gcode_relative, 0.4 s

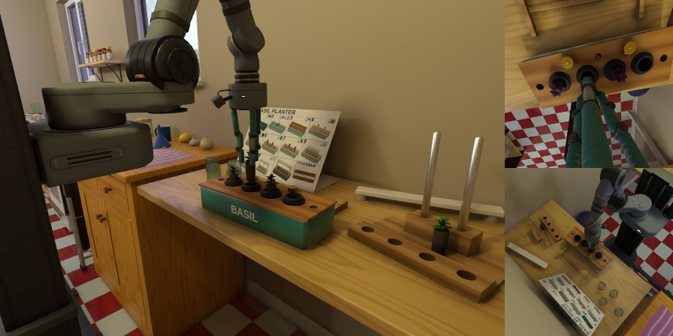R 422 -74 171, 1 0 -100, 55 -83 0, 31. Base. Camera -111 -639 370, 66 69 -28, 72 -70 -2

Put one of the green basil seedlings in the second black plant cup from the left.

G91 G1 X1.3 Y0.4 Z-45.1 A-0.8 B0.0 C-0.1 S29.1
